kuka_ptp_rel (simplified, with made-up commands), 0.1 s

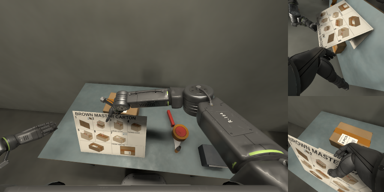R joints 73 2 -100 85 63 -52 109, 423 200 240, -43 54 -72, 87 1 -50, 40, tips 13 13 104, 18 66 105, 3 65 105, -10 66 102, -23 67 92. L joints 34 100 -91 93 30 35 -19, 355 531 221, 67 22 -71, -31 95 0, 81, tips 13 10 103, 18 -89 104, 3 -89 105, -10 -90 103, -23 -88 85. Torso joints 872. Base. Head 0 50. Camera 130 3 778, 64 0 -77, 0 -100 0

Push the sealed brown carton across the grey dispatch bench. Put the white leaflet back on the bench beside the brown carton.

R: PTP_REL {A1 0.89, A2 0.05, A3 0.94, A4 -0.34, A5 1.43, A6 -0.76, A7 -1.12}
R: GRIP(40.0)
